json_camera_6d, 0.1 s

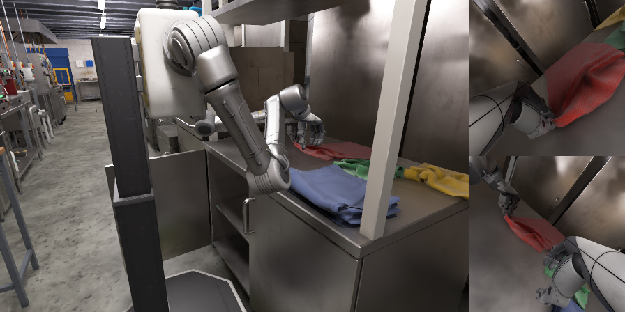R 301 -50 1068, 7 93 36, 80 -27 54, 48, tips 13 19 134, 25 83 136, 6 83 136, -11 84 131. L 327 -80 1399, 17 91 37, -94 27 -23, 0, tips 17 -40 135, 26 -55 136, 8 -57 136, -11 -51 132. Base. Camera 1280, -2 -95 -32
{"right": {"position": [0.301, -0.050, 1.068], "rotation": [-0.600, -0.247, 0.761, 0.797, -0.273, 0.539], "gripper": 0.048, "thumb": [0.013, 0.019, 0.134], "index": [0.025, 0.083, 0.136], "middle": [0.006, 0.083, 0.136], "ring": [-0.011, 0.084, 0.131]}, "left": {"position": [0.327, -0.080, 1.399], "rotation": [0.306, 0.303, -0.902, -0.936, 0.269, -0.227], "gripper": 0.000, "thumb": [0.017, -0.040, 0.135], "index": [0.026, -0.055, 0.136], "middle": [0.008, -0.057, 0.136], "ring": [-0.011, -0.051, 0.132]}, "base": [0.000, 0.000, 0.000]}

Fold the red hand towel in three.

{"right": {"position": [0.300, -0.051, 1.081], "rotation": [-0.600, -0.247, 0.761, 0.797, -0.272, 0.540], "gripper": 0.048, "thumb": [0.014, 0.019, 0.134], "index": [0.025, 0.082, 0.136], "middle": [0.006, 0.083, 0.136], "ring": [-0.011, 0.083, 0.131]}, "left": {"position": [0.297, -0.081, 1.408], "rotation": [0.298, 0.304, -0.905, -0.936, 0.278, -0.215], "gripper": 0.000, "thumb": [0.022, -0.078, 0.116], "index": [0.020, -0.033, 0.125], "middle": [0.006, -0.044, 0.130], "ring": [-0.011, -0.052, 0.132]}, "base": [0.000, 0.000, 0.000]}
